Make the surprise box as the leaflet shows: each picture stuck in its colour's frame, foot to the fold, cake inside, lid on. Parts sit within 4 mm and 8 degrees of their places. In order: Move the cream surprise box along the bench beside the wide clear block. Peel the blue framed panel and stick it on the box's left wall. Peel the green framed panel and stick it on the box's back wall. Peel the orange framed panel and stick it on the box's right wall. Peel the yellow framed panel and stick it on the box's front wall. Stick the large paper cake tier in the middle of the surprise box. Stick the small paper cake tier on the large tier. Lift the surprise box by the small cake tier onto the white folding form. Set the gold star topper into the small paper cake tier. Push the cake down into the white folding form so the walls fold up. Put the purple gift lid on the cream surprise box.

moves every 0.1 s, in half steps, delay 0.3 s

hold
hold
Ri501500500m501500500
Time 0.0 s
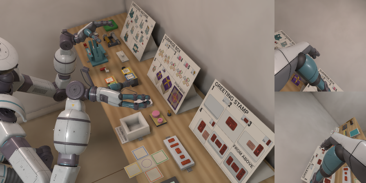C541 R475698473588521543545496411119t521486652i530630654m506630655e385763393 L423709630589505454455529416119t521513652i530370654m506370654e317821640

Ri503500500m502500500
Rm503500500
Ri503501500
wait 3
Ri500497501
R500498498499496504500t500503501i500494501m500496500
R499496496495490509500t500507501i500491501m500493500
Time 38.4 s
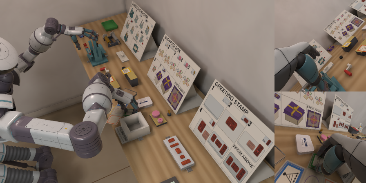C541 R452790542511599505592492462031t521532654i533581655m509585655e420725436 L382747669540591515408540499119t521514652i530370654m506370654e253783684

Rt500496500
hold
Rt500496500i499502500
Rt499496500
Rm499501500
Ri499502500
hold
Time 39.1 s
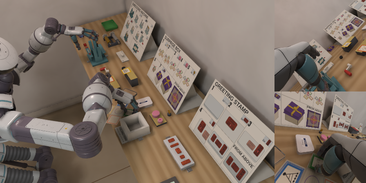C541 R452790542511599505592492462036t521528654i532582655m509587655e420725436 L382747669540591515408540499119t521514652i530370654m506370654e253783684

hold
Rt500501500m499501500
Ri499500500
hold
hold
Rm499500500
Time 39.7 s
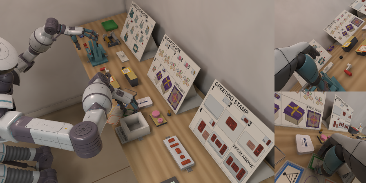C541 R452790542511599505592492462041t521526654i531585655m508588655e420725436 L382747669540591515408540499119t521514652i530370654m506370654e253783684

Rt501505500i504497500m502496500
R498502500t501509500i504494500m502492500
R494502503t500511500i503491500m502490500
Rt500511500i500495500m500494500
R494500503t500504500i500495500m500494500
R494500503t500501500i500499500m500499500
R494500503t500502499i500497500m500497499
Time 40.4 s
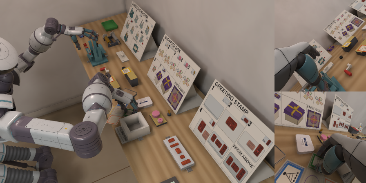C541 R452790542511599505592492462026t522534654i534580655m509582655e420725436 L382747669540591515408540499119t521514652i530370654m506370654e253783684

R494502503t500502500i500499500
R494502503t500503499m500498499
R494502503i500499499m500498499
Rt500501500i500500499m500499500
Ri500501500
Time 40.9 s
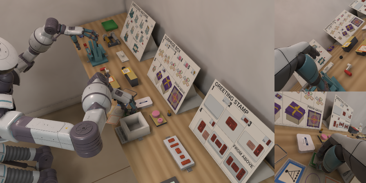C541 R451790543511599505592492462015t522540653i534575655m509576654e420725437 L382747669540591515408540499119t521514652i530370654m506370654e253783684

Ri500501501
hold
hold
R508498497509502525500
R513496494518502544500e485500462
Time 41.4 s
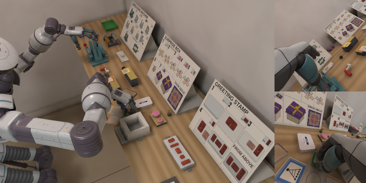C541 R450790543511599505592492462013t522542653i534575655m509575654e420725437 L382747669540591515408540499119t521514652i530370654m506370654e253783684

R513498492515500538500
R504502498508498517500
R500508500m500501501
R500512502
R500516500
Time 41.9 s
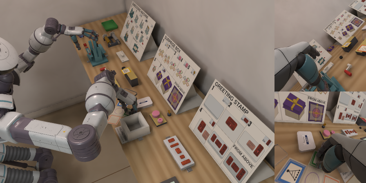C541 R451790542490599513591515462014t521541653i534575655m509574654e418725432 L382747669540591515408540499119t521514652i530370654m506370654e253783684

R500520500
R498522500
hold
Ri500503501m501504502
Rm501504503
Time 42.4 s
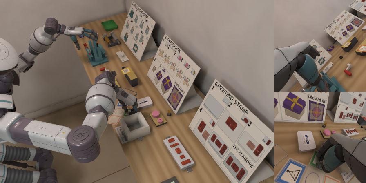C541 R451791542490599514591514462011t521541653i533573654m509573653e418726431 L382747669540591515409540499119t521514652i530370654m506370654e253783684

Ri501504501m501505503
Rt498488500
hold
Rt499488500
Ri500503501
hold
Rt500499500
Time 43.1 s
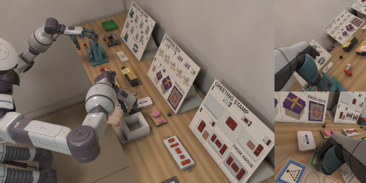C541 R451791542491599514591514462021t520532653i534573654m509573653e418726431 L382747669540591515409540499119t521514652i530370654m506370654e253783684

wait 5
Li501500500
Li502500500m502500500
Li503500500m503500500
hold
hold
Li501500500
hold
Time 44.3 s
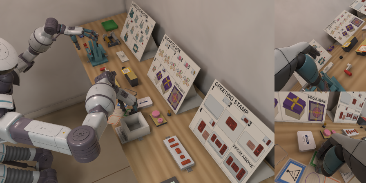C541 R451791542491599514591514462025t520528653i533573654m509573653e418726431 L382747669540591515409540499119t521514652i532371654m508370654e253783684

hold
R498506500 L504498499t500497501i500506501m500503500
R498492500 L506496497t500494501i500510501m500507500
R498480502m500504502 L509490491500498500500t500490501i500512500m500510500
R500470500 L510488483498496500500t500489501i500510500m500511500
R501466494500500500500e498482498 L515486472498496500500t500489500i500510500m500511500
R502466484498498496500e492476487 L519490463498494502500t500490500i500510500m500511500
R503454463495494493500 L528492452496494502500t500489500i500511500m500511500
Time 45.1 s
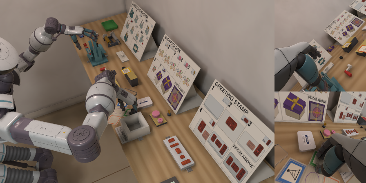C541 R451789543489599514591515462028t520528653i534576655m510577656e418726431 L383746669540591515408540498108t522507653i533381655m509376654e255782685

R509434442494492487500 L531492446496492501500t500489500i500511500m500511500e561494502
R509432414492488483500 L534510437496492501500t500489500i500511500m500511500
R513426397489486477500e444478408 L536512437496490501500t500490500i500511500m501511500
R513430385488484473500e432484398 L536516437496490501500t500491500i500511500m501511500
R511438382488482471500e421496391 L534522437496490501500t500491500i500505500m500511500
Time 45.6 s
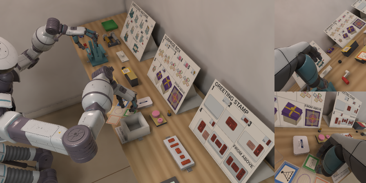C541 R452778536494599511593509464029t520528653i534576655m509577656e415720425 L388744659537592515408539492075t522491653i533397655m509394654e265778687

R511444380488482471500e411510384 L534528437496492501500t500491500i500505500m500505500
R514444377490482471500e401522390 L536528439496492501500t500492500i500503500m500505500
R514450377490484471500e391530389 L536532439496490502500t500497500m500503500
R514452377492484471500 L535532441496490502500t500501500i500501500m500501500
R512460390492484473500 L533536441496490501500t500496499i500503499m500503499
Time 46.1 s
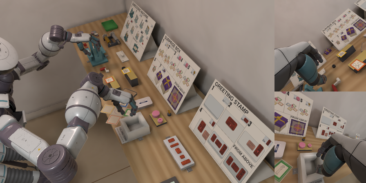C541 R455761508516599501596485478029t520528653i534576655m509577656e397718400 L397749643536592514409538483046t522476654i533410655m509410654e284783684

R510468406495486478500 L531536444496492501500t500498500i500501500m500501500
R508478436496490484500 L533540443496492501500t500497500i500501500
R505488463499494490500 L534542447496492501500t500494499i500503500m500503500
L530544452496492501500t499500500i500499500m500500501
L527544456496492501500t500501500m500499500
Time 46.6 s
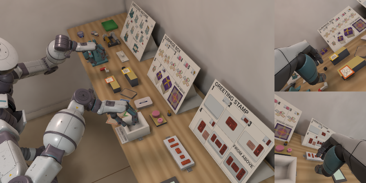C541 R459749479538592498592462493029t520528653i534576655m509577656e369727376 L405757628534593514410536475037t522471653i533414654m509413654e300790677

L521540461
L518536467498496500500
L513528476498496500500t500501500
L508522483
L505514491
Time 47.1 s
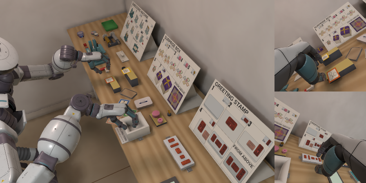C541 R460748474542591498590458496029t520528653i534576655m509577656e363729373 L412768616532594513412535468036t521470653i533413654m509413654e310797668

hold
L500502500
hold
hold
hold
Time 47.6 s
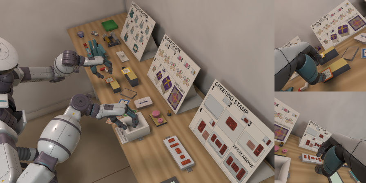C541 R460748474542591498590458496029t520528653i534576655m509577656e363729373 L414772612532594512413534466037t521471653i533413654m509413654e312801664

Le498480514
Le492454535
L500498500e490436548
L500500500500500500500e490432548
Le489432544
R500500498 Le489432542
L500498500e491430537
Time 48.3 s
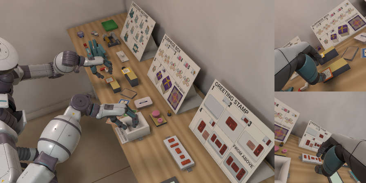C541 R460748474542591498590458496029t520528653i534576655m509577656e363729373 L414773612532594513413534466037t521471653i533413654m509413654e311793670

Le490432536
Le490432532
Le490432530
Le491432527
Le493434523
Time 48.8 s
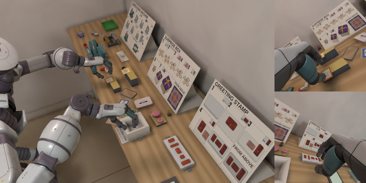C541 R460748474542591498590458496029t520528653i534576655m509577656e363729372 L414773612532594513413535465037t521471653i533413654m509413654e309776680

Le493436521
Le494436517
Le494436517
Le498436512
Le497438510
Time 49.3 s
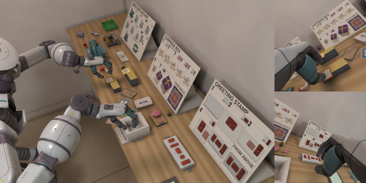C541 R460748474542591498590458496029t520528653i534576655m509577656e363729372 L414773612532594513413535466037t521471653i533413654m509413654e307760687

Le497436508
Le497438506
Le499440504
Le497440504
Le498440502
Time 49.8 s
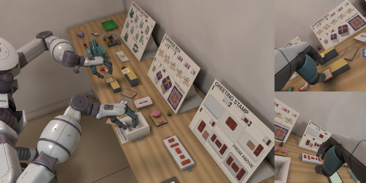C541 R460748474542591498590458496029t520528653i534576655m509577656e363729372 L414773612532594513413534465037t521471653i533413654m509413654e306744690

Le496440502
Le498440500
Le500450498
L500500500
hold
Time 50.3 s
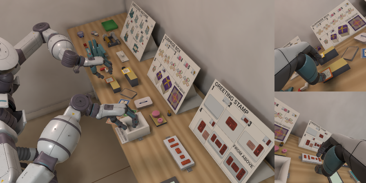C541 R460748474542591498590458496029t520528653i534576655m509577656e363729372 L414773612532594513413534465037t521471653i533413654m509413654e306729690

hold
L498512498
L496522497500498500500
L498532496
L504530498
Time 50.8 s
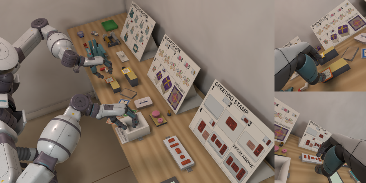C541 R460748474542591498590458496029t520528653i534576655m509577656e363729372 L414773612532594512413534465037t521471653i533413654m509413654e306723690

L508526501500498500500e512506496
L513516504
L511508505
L506504503
L502504502
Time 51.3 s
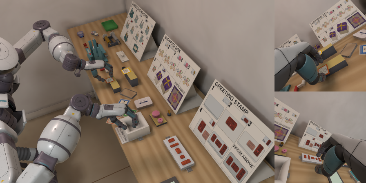C541 R460748474542591498590458496029t520528653i534576655m509577656e363729372 L414779612532594513413534464037t521471653i533413654m509413654e308726690

hold
hold
hold
L502502500
L502504502
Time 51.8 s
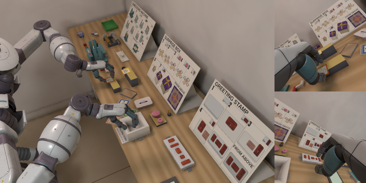C541 R460748474542591498590458496029t520528653i534576655m509577656e363730373 L416781612532594513413534464037t521471653i533413654m509413654e308727690

hold
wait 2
L504502501
L506500503
L508498503
L506498503
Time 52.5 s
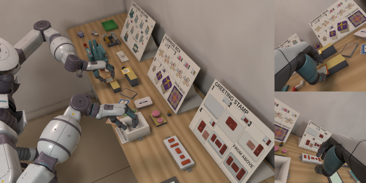C541 R460748474542591498590458496029t520528653i534576655m509577656e363730372 L416781612532594513413534464038t522471653i533413654m509413654e308727690

L504496501t500498500
L502494502
L502498502
L500506500
L500510500t500501500
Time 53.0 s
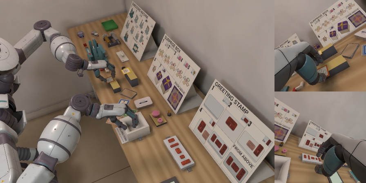C541 R460748474542591498590458496029t520528653i534576655m509577656e363730373 L418780613531594513413534464038t521471653i533413654m509413654e309727689

L500510500
L500508500
L500508500
hold
hold
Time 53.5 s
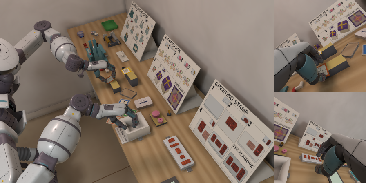C541 R460748474542591498590458496029t520528653i534576655m509577656e363730373 L418781613532594513413534464038t521471653i533413654m509413654e309728689

hold
Li500503500m500503500
Li500504500m500505500
Li500504500
Li500505500m500499500
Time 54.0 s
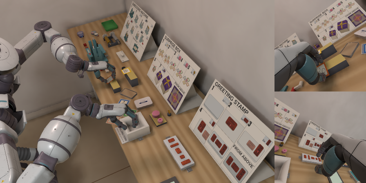C541 R460748474542591498590458496029t520528653i534576655m509577656e363730373 L418782613532594513413534464038t521471653i533413654m509413654e309728689

Li500505500
Li500502500m500501500
Lt500497500
L500502500i500499500m500504500
Lt500496500
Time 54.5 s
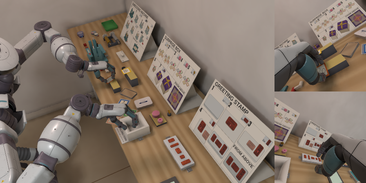C541 R460748474542591498590458496029t520528653i534576655m509577656e363730373 L418782613532594513413534464034t521471653i533420655m509414655e309728689

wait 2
Lt500497499
L502498500
L502492500
L501484496500504500500
L501478490500510500500e492482501
L503470473498524502500e484478504
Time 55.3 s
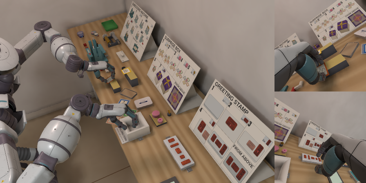C541 R460748474542591498590458496029t520528653i534576655m509577656e363730372 L418782613532594513413534464032t521470653i533419655m509416655e309728689

L506460453497544504500e476472505
L509464432495562509500e475474507
L514468420495572509500e488474502
L513480414495578509500e503474496
L515490411495580509500e519470491
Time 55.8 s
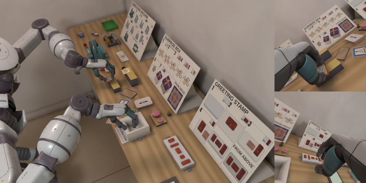C541 R460748474542591498590458496029t520528653i534576655m509577656e363729372 L418775606531595506407532483032t521470653i533419655m509416655e306724690

Re502498500 L515490415495576509500e534462483
Re498498500 L514494424497568508500e548464478
R500502500 L513500430497562508500e557476472
L515502429499560506500e567508473
L515504429499560506500e575548472
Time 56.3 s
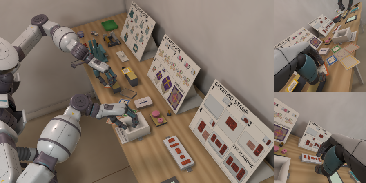C541 R460748474542591498590458496029t520528653i534576655m509577656e363729372 L421771584521597487413524543032t521470653i533419655m509416655e309716688

L515506426501564508500e590568462
L514512418503570510500
L516510407503576508500
L516518403505578507500e627556409
L516522403507578505500e626542395
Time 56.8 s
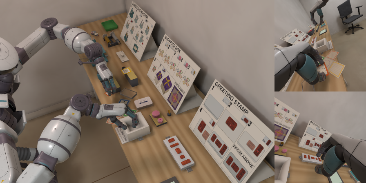C541 R460748474542591498590458496029t520528653i534576655m509577656e363729373 L424772566506598481446519582032t521470653i533419655m509416655e327720681

L514528403509578505500e624532379
L514534407508574503500e613528373
L512546418508566503500e595526377
L508548434506552501500e573520396
L505538461504532501500
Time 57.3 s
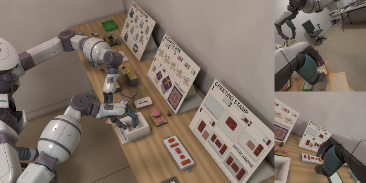C541 R460748474542591498590458496029t520528653i534576655m509577656e363729373 L426777543490599488508513599032t521470653i533419655m509416655e357733657

L502524484504516499500
hold
L500502498
hold
hold
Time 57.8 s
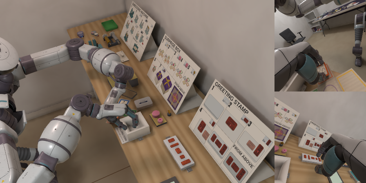C541 R460748474542591498590458496029t520528653i534576655m509577656e363729373 L428786532487599496540509591032t521470653i533419655m509416655e372738636

L498508502498498498500
L496516502495496495500
L496518502
L498512502498498498500
L500508500
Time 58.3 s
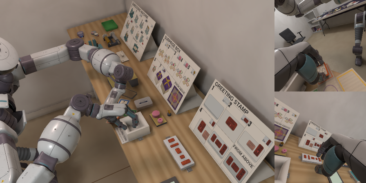C541 R460748474542591498590458496029t520528653i534576655m509577656e363729372 L428787531488599495539509592032t521470653i533419655m509416655e372738635

L500504500
hold
hold
Lt499504500i499499500m500501500
Lt500504500m500501500
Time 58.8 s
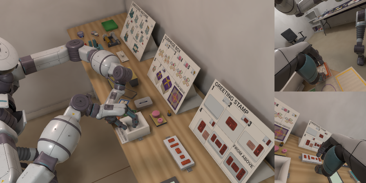C541 R460748474542591498590458496029t520528653i534576655m509577656e363729373 L427789532489599494538510592032t521470653i533419655m509416655e371741637

Lm500499500
Lt500504500i499498500
Lt500504500
hold
Lt499503500i499498500m499499500
Lt499501500
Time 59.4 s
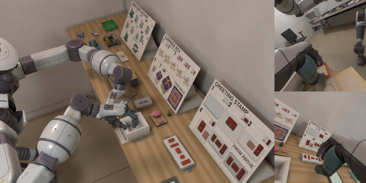C541 R460748474542591498590458496029t520528653i534576655m509577656e363729373 L427789532489599494538510592036t521474653i532417655m509417655e371741638

hold
Li499499500
Lm499499500
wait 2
L500496502502500498500m498500499
L502492504504500498500
L509490509513500494500
L514496514523500491500
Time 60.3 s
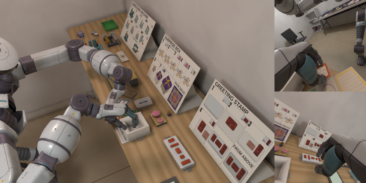C541 R460748474542591498590458496029t520528653i534576655m509577656e363729373 L427789532489599494538510592042t520477653i530415655m507414655e371741638

L514498512523500491500
L509502511517500494500e507466489
L505510505e503484494
L502518502e502498498
L500524500
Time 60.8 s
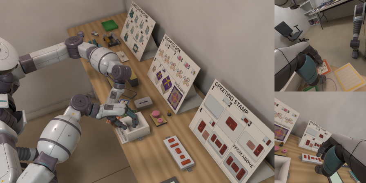C541 R460748474542591498590458496029t520528653i534576655m509577656e363729373 L430788535495600507538495592042t520477653i530415655m506415654e372734636

L500520500
Lm500498502
Li499499501
Li499498501m500497503
Li499497501m500496503
